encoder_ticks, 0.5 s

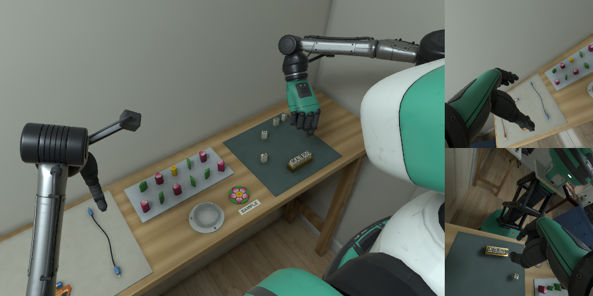R joints 94 43 -102 71 122 -106 -131, 453 -258 149, -1 0 -100, -94 35 1, 16, tips 15 24 124, 15 69 126, 7 42 71, -10 40 65, -21 39 58. L joints 44 54 -15 118 54 -98 31, 482 290 289, 0 0 -100, -100 0 0, 96, tips 15 12 123, 21 -106 124, 4 -106 125, -13 -107 122, -28 -104 102. Torso joints 329. Base. Camera 20 293 763, 59 -38 -71, -57 -82 -4
3117,2540,890,2853,3437,844,558,16,15,24,124,15,69,126,7,42,71,-10,40,65,-21,39,58,2545,2663,1878,3385,2660,929,2400,96,15,12,123,21,-106,124,4,-106,125,-13,-107,122,-28,-104,102,329,0,0,2048

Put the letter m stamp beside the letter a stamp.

3144,2569,890,2844,3475,845,617,16,15,24,124,15,69,125,6,43,74,-10,40,66,-21,39,59,2545,2663,1878,3386,2660,929,2401,96,15,12,123,21,-106,124,4,-106,125,-13,-107,122,-28,-104,102,329,0,0,2048
